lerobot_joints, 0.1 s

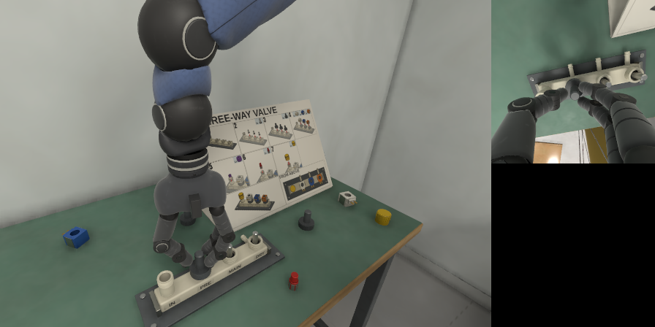R joints 106 19 -124 108 -59 6 -66, 697 -34 85, 0 -1 -100, -46 -89 1, 18, tips 0 -21 176, 15 19 178, -15 19 178. Torso joints 788. Base. Camera 412 152 439, 60 -66 -45, -73 -68 2
{"j1.pos": 106.1, "j2.pos": 18.8, "j3.pos": -124.0, "j4.pos": 107.9, "j5.pos": -58.9, "j6.pos": 5.9, "j7.pos": -66.4, "grip.pos": 12, "thumb_x.pos": 0.0, "thumb_y.pos": -20.7, "thumb_z.pos": 176.3, "index_x.pos": 15.2, "index_y.pos": 19.4, "index_z.pos": 178.0, "middle_x.pos": -15.2, "middle_y.pos": 19.4, "middle_z.pos": 178.4, "t1.pos": 787.7, "forward.pos": 0.0, "left.pos": 0.0, "turn_left.pos": 0.0}

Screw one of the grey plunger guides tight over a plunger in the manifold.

{"j1.pos": 108.2, "j2.pos": 17.6, "j3.pos": -127.0, "j4.pos": 108.4, "j5.pos": -55.7, "j6.pos": 6.8, "j7.pos": -89.3, "grip.pos": 12, "thumb_x.pos": 0.0, "thumb_y.pos": -21.7, "thumb_z.pos": 177.0, "index_x.pos": 15.2, "index_y.pos": 20.0, "index_z.pos": 177.6, "middle_x.pos": -15.2, "middle_y.pos": 19.0, "middle_z.pos": 178.5, "t1.pos": 787.4, "forward.pos": 0.0, "left.pos": 0.0, "turn_left.pos": 0.0}
